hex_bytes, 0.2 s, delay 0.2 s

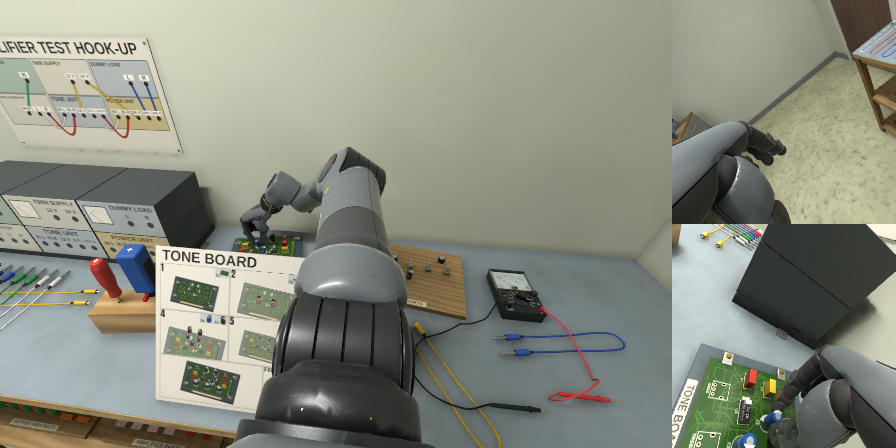R -243 568 714, 0 100 0, -93 1 37, 0, tips 16 34 123, 24 56 125, 6 45 63, -13 42 56. L -531 225 -267, 0 100 0, 99 0 -12, 96, tips 17 13 122, 29 -106 123, 6 -107 125, -18 -107 121. Base. Head -83 35. Camera 608, 0 58 81, 100 0 0

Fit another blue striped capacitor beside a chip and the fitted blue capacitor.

7FD80180C800800800FFF7EB79D81880C862827800800800800800800800800800800800800000800800800800800800800800800800800800800800800800800
